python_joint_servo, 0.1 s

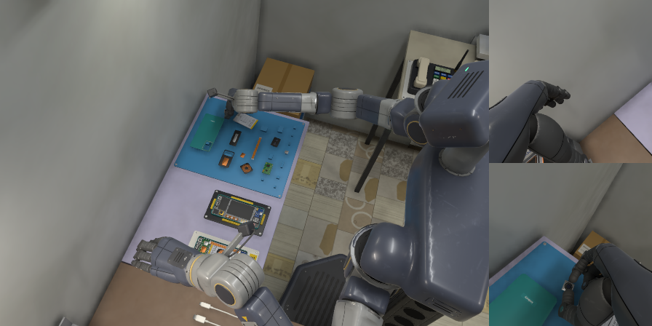R joints 21 57 -65 56 11 -80 104, 676 -241 852, 26 11 -96, 39 -92 0, 4, tips 18 33 107, 18 59 108, 7 45 64, -10 42 58, -22 42 53. L joints 92 85 -57 110 82 -73 17, 453 389 1157, 26 0 -97, -97 0 -26, 96, tips 15 12 123, 21 -106 124, 4 -106 125, -12 -107 122, -28 -104 102. Torso joints 585. Base. Camera 195 613 2029, 23 -50 -84, -88 -48 4
right.servo_j([0.373, 1.004, -1.141, 0.982, 0.192, -1.396, 1.818])
right.gripper.move(0.004)
right.move_thumb(0.018, 0.033, 0.107)
right.move_index(0.018, 0.059, 0.108)
right.move_middle(0.007, 0.045, 0.064)
right.move_ring(-0.010, 0.042, 0.058)
right.move_little(-0.022, 0.042, 0.053)
left.servo_j([1.603, 1.489, -0.991, 1.928, 1.429, -1.273, 0.297])
left.gripper.move(0.096)
left.move_thumb(0.015, 0.012, 0.123)
left.move_index(0.021, -0.106, 0.124)
left.move_middle(0.004, -0.106, 0.125)
left.move_ring(-0.012, -0.107, 0.122)
left.move_little(-0.028, -0.104, 0.102)
torso.move(0.585)
base.move(0.000, 0.000, 0.000)

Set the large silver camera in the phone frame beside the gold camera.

right.servo_j([0.414, 0.957, -1.204, 1.145, 0.199, -1.390, 1.750])
right.gripper.move(0.000)
right.move_thumb(0.019, 0.037, 0.105)
right.move_index(0.019, 0.055, 0.106)
right.move_ring(-0.010, 0.041, 0.058)
right.move_little(-0.021, 0.042, 0.052)
left.servo_j([1.604, 1.486, -0.993, 1.930, 1.426, -1.271, 0.296])
torso.move(0.586)
